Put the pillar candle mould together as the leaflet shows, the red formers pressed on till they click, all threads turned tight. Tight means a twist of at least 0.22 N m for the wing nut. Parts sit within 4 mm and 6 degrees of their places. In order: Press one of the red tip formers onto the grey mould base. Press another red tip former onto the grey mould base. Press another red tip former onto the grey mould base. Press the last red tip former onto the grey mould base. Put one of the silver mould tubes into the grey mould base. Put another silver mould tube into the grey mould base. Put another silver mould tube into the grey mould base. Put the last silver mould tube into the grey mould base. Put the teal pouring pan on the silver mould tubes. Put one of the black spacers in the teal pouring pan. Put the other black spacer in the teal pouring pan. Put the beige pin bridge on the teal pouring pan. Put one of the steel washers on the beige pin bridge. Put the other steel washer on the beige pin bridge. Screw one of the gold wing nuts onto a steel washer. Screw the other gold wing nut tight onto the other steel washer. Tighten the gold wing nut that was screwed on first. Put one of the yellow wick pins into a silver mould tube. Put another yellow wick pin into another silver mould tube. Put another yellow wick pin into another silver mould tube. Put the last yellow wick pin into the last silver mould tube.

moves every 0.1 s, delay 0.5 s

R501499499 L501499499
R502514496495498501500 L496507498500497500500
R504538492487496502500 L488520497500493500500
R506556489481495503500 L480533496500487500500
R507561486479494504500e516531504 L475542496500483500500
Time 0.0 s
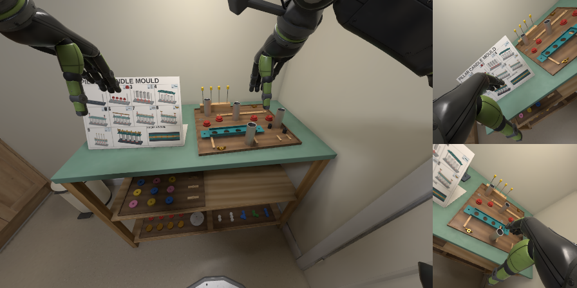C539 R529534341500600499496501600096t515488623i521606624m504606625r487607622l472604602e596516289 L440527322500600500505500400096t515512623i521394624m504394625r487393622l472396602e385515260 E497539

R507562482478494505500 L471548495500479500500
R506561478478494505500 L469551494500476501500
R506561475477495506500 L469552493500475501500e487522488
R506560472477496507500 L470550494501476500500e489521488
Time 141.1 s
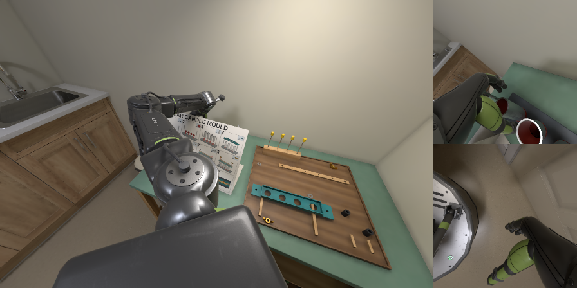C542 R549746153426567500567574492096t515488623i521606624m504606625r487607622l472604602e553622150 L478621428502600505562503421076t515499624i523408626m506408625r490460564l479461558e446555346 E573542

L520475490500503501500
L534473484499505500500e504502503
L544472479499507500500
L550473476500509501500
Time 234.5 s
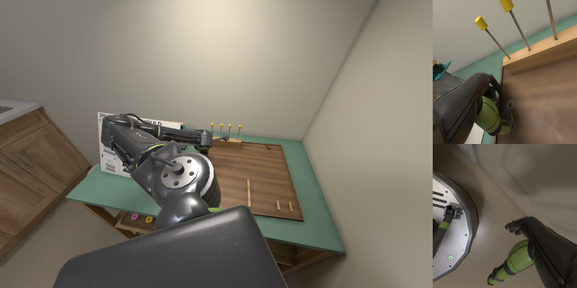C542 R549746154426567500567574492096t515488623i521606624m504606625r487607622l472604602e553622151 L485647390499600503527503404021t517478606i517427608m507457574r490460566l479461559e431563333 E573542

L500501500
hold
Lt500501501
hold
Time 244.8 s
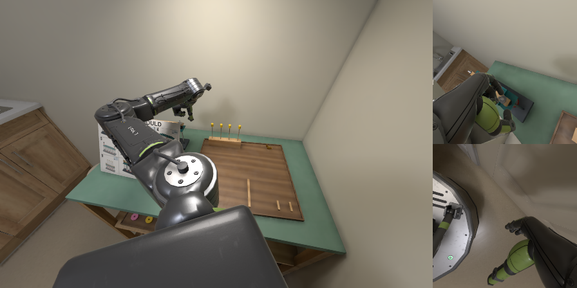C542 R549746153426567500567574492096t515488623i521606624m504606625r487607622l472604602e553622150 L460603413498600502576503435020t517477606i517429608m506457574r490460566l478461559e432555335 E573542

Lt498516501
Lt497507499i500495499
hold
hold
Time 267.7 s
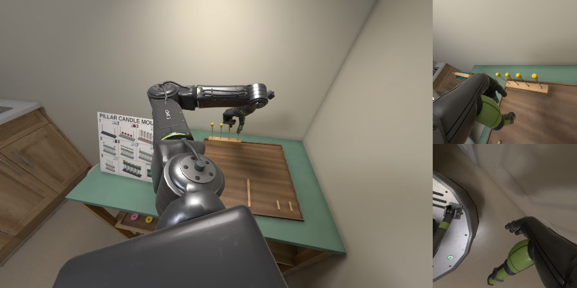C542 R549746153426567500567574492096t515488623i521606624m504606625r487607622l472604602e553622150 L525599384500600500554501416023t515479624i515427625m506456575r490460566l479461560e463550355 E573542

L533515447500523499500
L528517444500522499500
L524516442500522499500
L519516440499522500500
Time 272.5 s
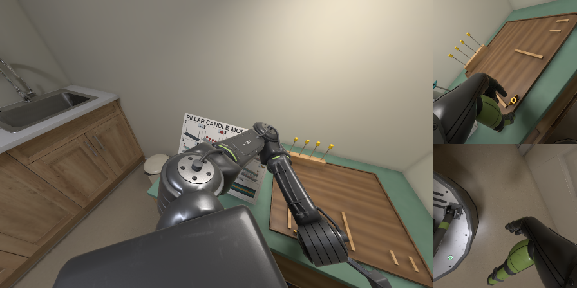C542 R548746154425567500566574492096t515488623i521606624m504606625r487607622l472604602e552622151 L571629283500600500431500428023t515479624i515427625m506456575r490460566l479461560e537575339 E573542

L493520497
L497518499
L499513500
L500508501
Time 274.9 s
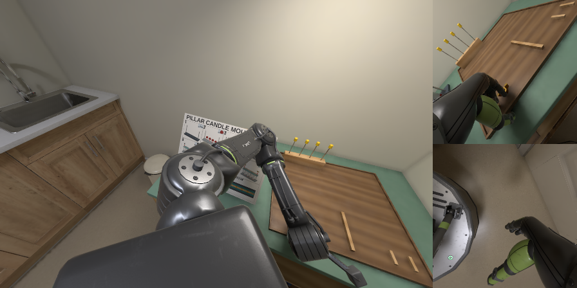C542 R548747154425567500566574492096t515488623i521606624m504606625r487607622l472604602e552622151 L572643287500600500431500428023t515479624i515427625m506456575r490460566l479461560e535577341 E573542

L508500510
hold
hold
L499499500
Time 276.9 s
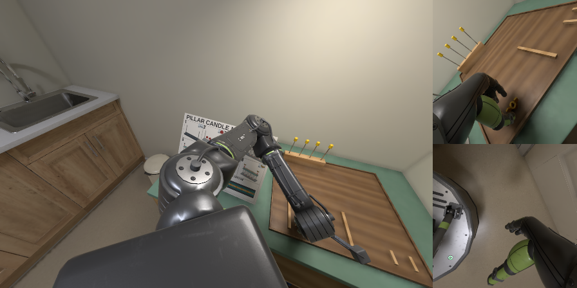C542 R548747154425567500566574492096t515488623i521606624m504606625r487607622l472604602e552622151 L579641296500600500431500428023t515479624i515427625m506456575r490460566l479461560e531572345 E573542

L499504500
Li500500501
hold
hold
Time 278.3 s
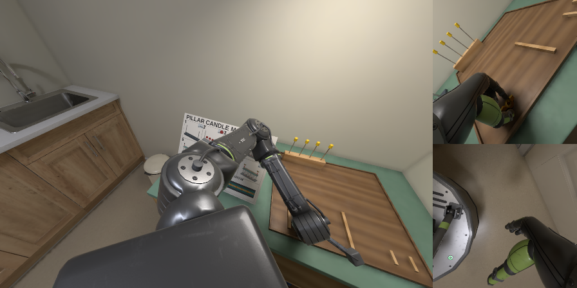C542 R548747154425567500566574492096t515488623i521606624m504606625r487607622l472604602e552622151 L579646296500600500431500428012t515473624i515435626m506456575r490460566l479461560e531575344 E573542

L499495500t501489496i502512495m500500497r500500497l500500497
L499491500t501485495i502514495
L499485500m500500497r500500497l501500497
L499481500m500500497r500500497
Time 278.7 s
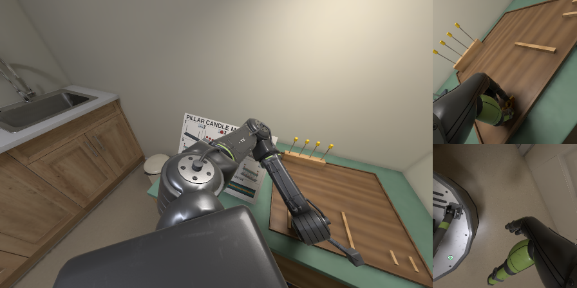C542 R548747154425567500566574492096t515488623i521606624m504606625r487607622l472604602e552622151 L579646296500600500431500428007t515470625i516441626m506456575r490460566l479461560e531575344 E573542

L499487500m500500497l501499498
L499495500m500500497r500500497l500500498
hold
Lm500500497r500499497l500500498
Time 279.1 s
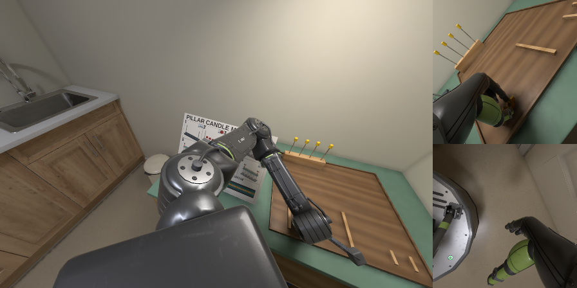C542 R548747154425567500566574492096t515488623i521606624m504606625r487607622l472604602e552622151 L578643296500600500431500428005t515469624i516442625m506456572r490460563l479461557e531574344 E573542

L499497502t501488497i502513496m500500497l500499498
L499486510500499500500t502489497i502511496m500500497r500499498l500499498
L500474521500497500500t502490497i502510496m500500497r500499498l500499498e486481513
L500466533500496500500t501491498e477473518
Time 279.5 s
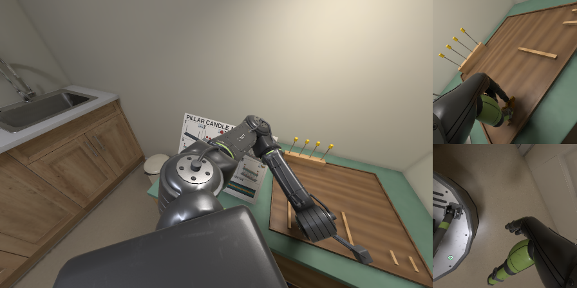C542 R548747154425567500566574492096t515488623i521606624m504606625r487607622l472604602e552622151 L579639296500600500431500428005t515469624i516442625m506456568r490460560l479460555e531572345 E573542

L500462541500495500500i501509497m500499498r499499499l500499499
L500460547500493500500i501508498r499499499
L500458550500492499500t501491498
L500456551501491499500
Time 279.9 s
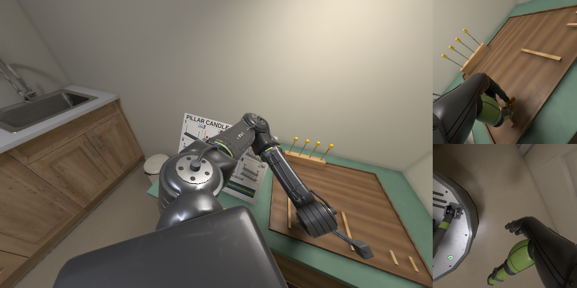C542 R548747154425567500566574492096t515488623i521606624m504606625r487607622l472604602e552622151 L579635299500600500432500427005t515470624i516443625m506456565r490459558l478459552e529571346 E573542

L499457551501491500500
L497459552500491500500r500499500
L494462553500490500500e470487505
L488467555501490500500t501492498e470489503
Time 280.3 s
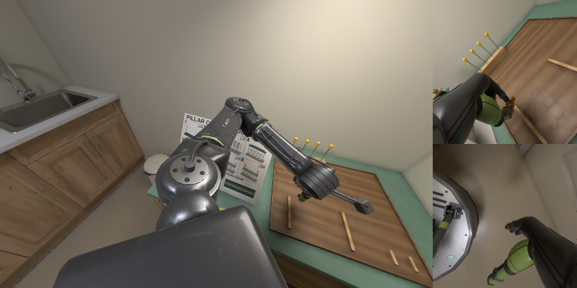C542 R548747153425567500566574492096t515488623i521606624m504606625r487607622l472604602e552622151 L579619317500600500439500421006t515469624i516442626m506455563r490458556l478458551e517560354 E573542

L482472557501490500500
L476478557500490499500
L472483557500489499500
L467489556501489499500
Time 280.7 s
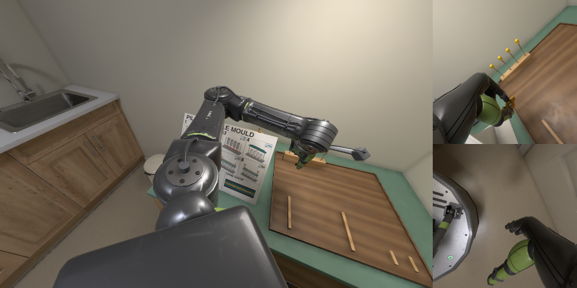C542 R548747153425567500566574492096t515488623i521606624m504606625r487607622l472604602e552622151 L579602339501600500450500413006t515469624i516442626m506455563r490457556l478458551e502553358 E573542

L464494554501490500500
L460497551501490500500
L457498548501490500500
L452499545501489499500
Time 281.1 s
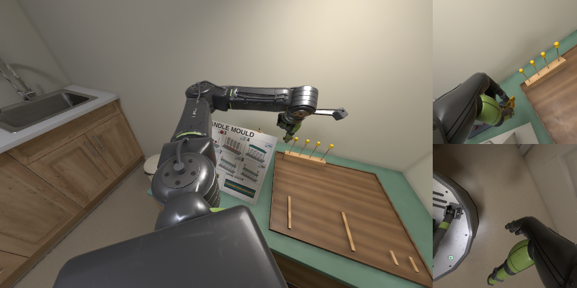C542 R548747154425567500566574492096t515488623i521606624m504606625r487607622l472604602e552622151 L571591364501600500464500407006t515469624i516442626m506455563r490457556l478458551e489551359 E573542

L449500541501490499500
L446501536501490500500e467506487
L443502532501490500500e468507486
L441502527500491500500e468508484
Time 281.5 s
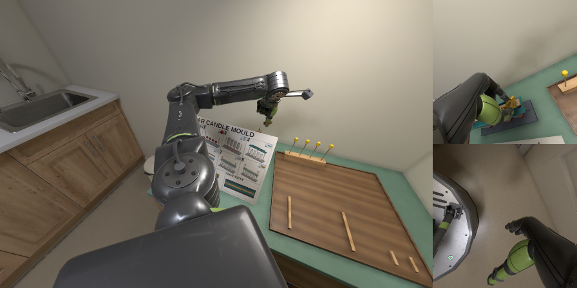C542 R548746153426567500566574492096t515488623i521606624m504606625r487607622l472604602e552622151 L555589387502600501478501402006t515469624i516442626m506455563r490457556l478458551e475552358 E573542

L439503523500491500500e467507483
L441504519501492500500e469508481
L444504517501493500500
L452504515501494500500
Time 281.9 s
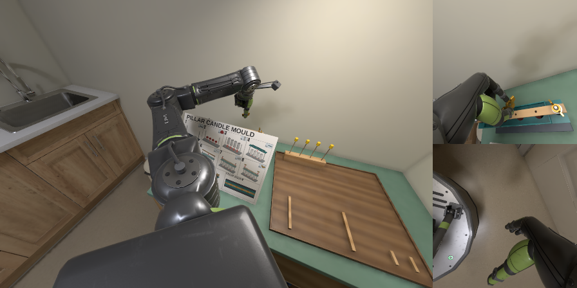C542 R549746153426567500567574492096t515488623i521606624m504606625r487607622l472604602e553622150 L533590405502600502493502400006t515469624i516442626m506455563r490457556l478458551e460553354 E573542

L460505512500495500500
L471508508500497500500
L481510505
L491507502
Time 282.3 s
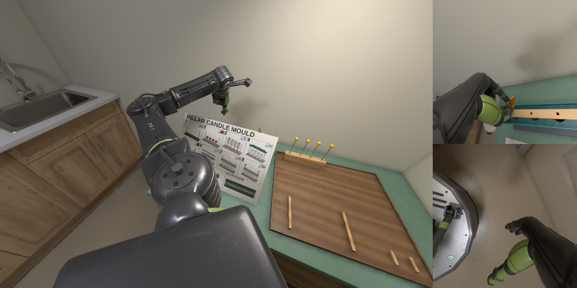C542 R549746153426567500567574492096t515488623i521606624m504606625r487607622l472604602e553622150 L507592415502600502506502400006t515469624i516442626m506455563r490457556l478458551e447557347 E573542

L498501501501499500500
hold
hold
hold
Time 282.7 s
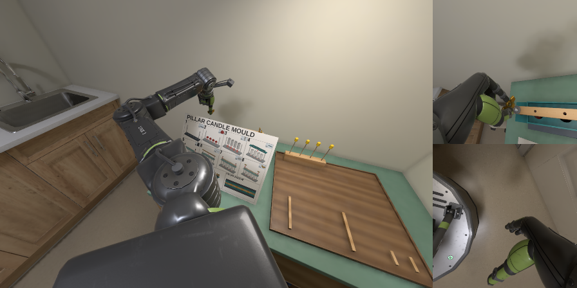C542 R549746153426567500567574492096t515488623i521606624m504606625r487607622l472604602e553622151 L492595420502600502511502401006t515469624i516442626m506455563r490457556l478458551e439558341 E573542

hold
L501498498
L502498498
hold
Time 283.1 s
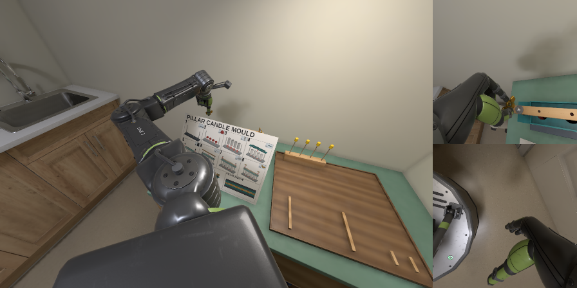C542 R549746153426567500567574492096t515488623i521606624m504606625r487607622l472604602e553622151 L490597421502600503512503401006t515469624i516442626m506455563r490457556l478458551e438559340 E573542

hold
hold
L501503499
L501507498
L501508498
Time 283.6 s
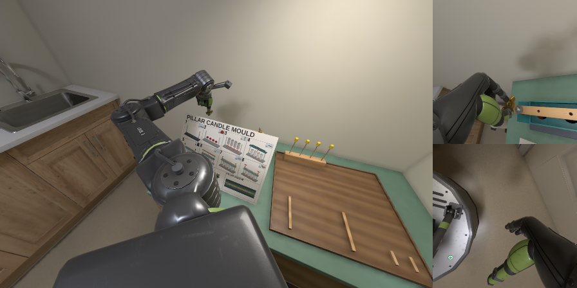C542 R549746153426567500567574492096t515488623i521606624m504606625r487607622l472604602e553622151 L490596420502600503512503401006t515469624i516442626m506455563r490457556l478458551e438559340 E573542

L500507498
L500505499501500500500
L501503499
L501501499
hold
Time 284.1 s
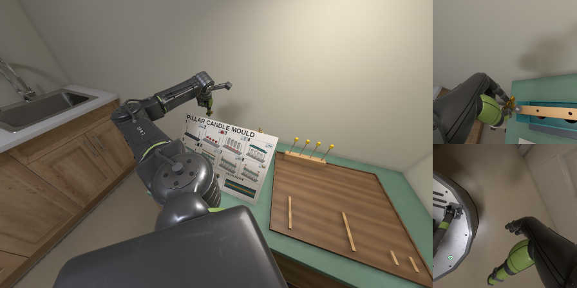C542 R549746153426567500567574492096t515488623i521606624m504606625r487607622l472604602e553622151 L490598420502600503512503401006t515469624i516442626m506455563r490457556l478458551e438559340 E573542

hold
L500499499
L499500498
L500503498
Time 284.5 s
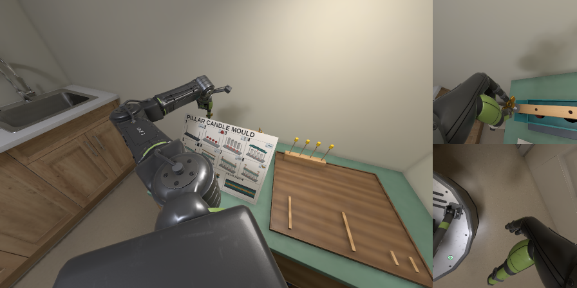C542 R549746153426567500567574492096t515488623i521606624m504606625r487607622l472604602e553622151 L490601420502600504512503401006t515469624i516442626m506455563r490457556l478458551e438559339 E573542

L500505499
L501506500
L501506500
L501505499
L501504499
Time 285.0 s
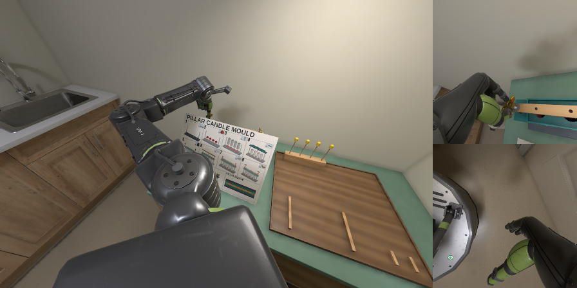C542 R549746153426567500567574492096t515488623i521606624m504606625r487607622l472604602e553622151 L490602420502600504512503401006t515469624i516442626m506455563r490457556l478458551e437559339 E573542

L501502499
hold
hold
L501499497t500496499i500504499
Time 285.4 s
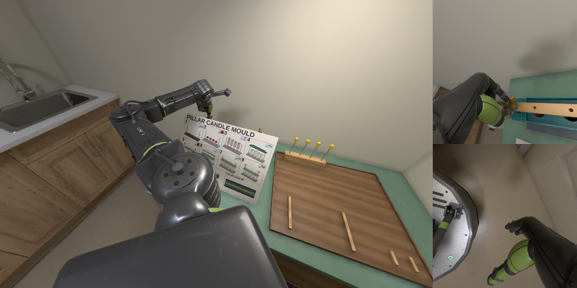C542 R549746153426567500567574492096t515488623i521606624m504606625r487607622l472604602e553622151 L490605420502600504512503401006t515469624i516442626m506455563r490457556l478458551e437559339 E573542

L501499496t500499500i500500501
L501498495502500500500t500503500i500498500e497504497
L502497495503499501500t500505500i500498499
L511497494504492501500t500511500i500489498m500500502r500501502l500501501
L519498493505484502500i500486498m500503504r500500504l501503503
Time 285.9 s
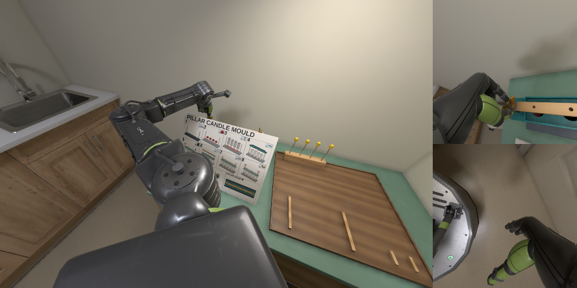C542 R549746153426567500567574492096t515488623i521606624m504606625r487607622l472604602e553622151 L490606420502600504512503401006t515469624i516442626m506455563r490457556l478458551e437559339 E573542

L523500488505481503500i500488498m500501505r500501504l500501504
L520502483504480503500i500496500m500500506r500503504l500501503
L512501481504480503500i500502500m500500506r500502504l500499504
L504500481502481502500i500507500m500500506r500501505l501501504
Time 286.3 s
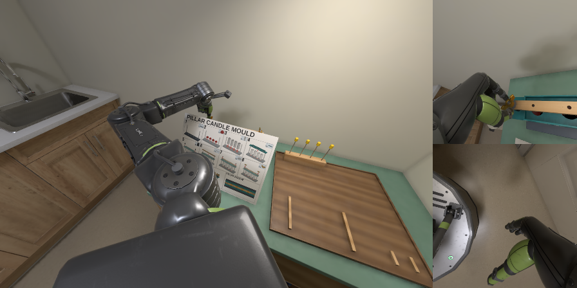C542 R549746153426567500567574492096t515488623i521606624m504606625r487607622l472604602e553622150 L490605418502600506513506401011t515471624i515437627m506455563r490457556l478458551e436560338 E573542

L494500485500481502500i500509500r500499503l501501504
L486499491499482501500i500508500r500500502
L481499500499488500500i499505500r500500501e500504499
L481499508499495500500
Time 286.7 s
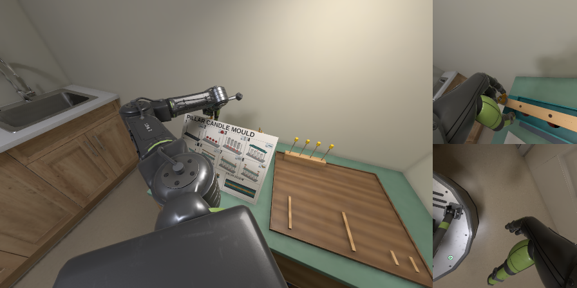C542 R549746153426567500567574492096t515488623i521606624m504606625r487607622l472604602e553622150 L497605414496599513537513408027t515480624i515420625m506456568r490459561l478460555e443558344 E573542

L486500515
L494500520i499496501
L505500520i499494501
L514500516i499494501
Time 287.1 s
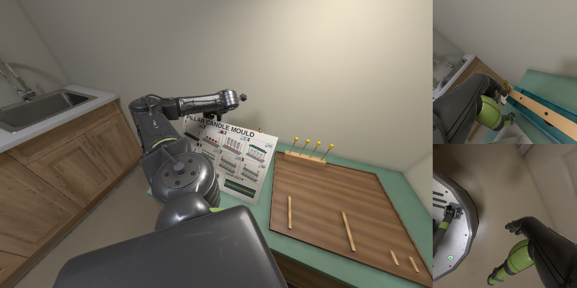C542 R548746153426567500566574492096t515488623i521606624m504606625r487607622l472604602e553622150 L496606409490599513560516422023t515480624i516429625m506456574r490459565l479461559e447557347 E573542

L521499508i500494500
L523499500
L520499490
L514499483i501502500
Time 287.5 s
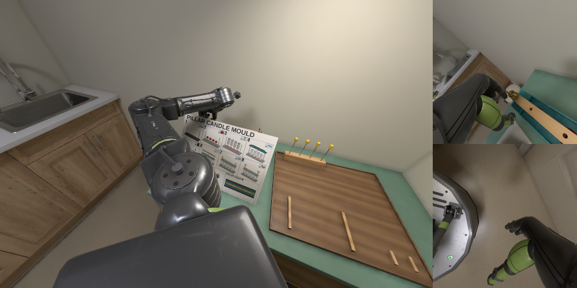C542 R549747154426567500567574492096t515488623i521606624m504606625r487607622l472604602e553623151 L490606415490599511564515424021t515480624i515432625m506456574r490460566l479461560e448558347 E573542

L506498479i501505500
L497498478i501506500
L488499482i501508500
L481499488i500507499e481507489
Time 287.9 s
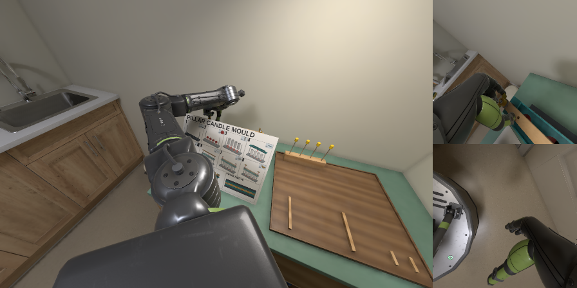C542 R549747153426567500567574492096t515488623i521606624m504606625r487607622l472604602e553623151 L497606419490599512564515425026t515480624i514422626m506456574r490460566l479461560e455557351 E573542

L478499498e484506490
L479499507
L485499515i499498500
L494500520i498496500
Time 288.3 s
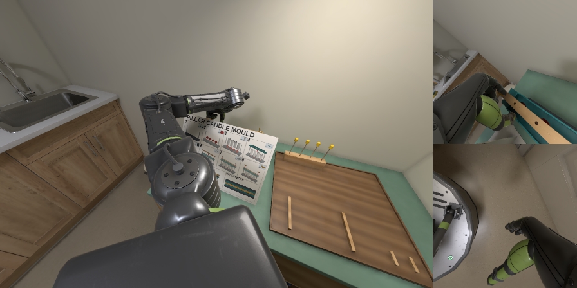C542 R549747153426567500567574492096t515488623i521606624m504606625r487607622l472604602e552623151 L500606411490599512563516424026t515480624i515422626m506456574r490460566l479461560e453557350 E573542

L505500520i498494501
L513500517i499494501
L520499509i500495501
L523499501i500497500
